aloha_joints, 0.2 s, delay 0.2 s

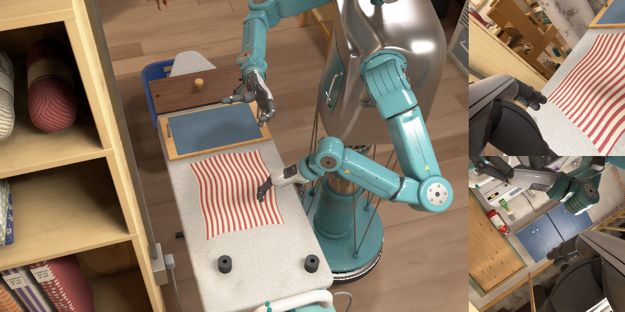R joints 76 -2 -84 85 19 7 -47, 410 290 1277, 58 78 24, -79 60 -6, 96, tips 15 -12 123, 21 106 124, 4 106 125. L joints -32 44 35 143 48 -77 18, 300 385 1037, 0 0 -100, -100 0 0, 96, tips 15 12 123, 21 -106 124, 4 -106 125. Torso joints 421. Base. Camera 439 1228 2224, 0 -64 -77, -100 1 -1
[-0.566, 0.767, 0.619, 2.492, 0.836, -1.344, 0.312, 1.00, 0.015, 0.012, 0.123, 0.021, -0.106, 0.124, 0.004, -0.106, 0.125, 1.333, -0.032, -1.468, 1.486, 0.330, 0.122, -0.814, 1.00, 0.015, -0.012, 0.123, 0.021, 0.106, 0.124, 0.004, 0.106, 0.125, 0.421, 0.000, 0.000, 0.000]

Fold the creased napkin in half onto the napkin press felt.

[-0.567, 0.767, 0.621, 2.492, 0.838, -1.344, 0.312, 1.00, 0.015, 0.012, 0.123, 0.021, -0.106, 0.124, 0.004, -0.106, 0.125, 1.378, -0.096, -1.465, 1.469, 0.795, -0.301, -0.644, 1.00, 0.015, -0.012, 0.123, 0.021, 0.106, 0.124, 0.004, 0.106, 0.125, 0.421, 0.000, 0.000, 0.000]
